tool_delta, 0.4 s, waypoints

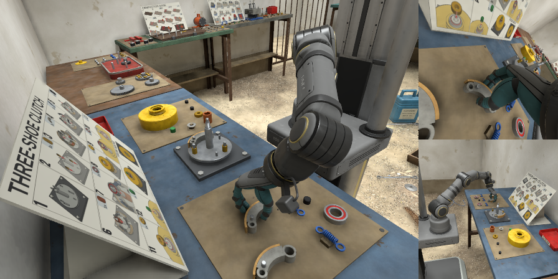R 57 388 333, 6 100 -4, -77 7 64, 31, tips 12 18 104, 20 61 105, 5 61 105. Base. Camera 405, -4 54 84, 100 8 0

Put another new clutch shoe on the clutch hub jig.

R500500501500500500489t501506500i500496500m500493500
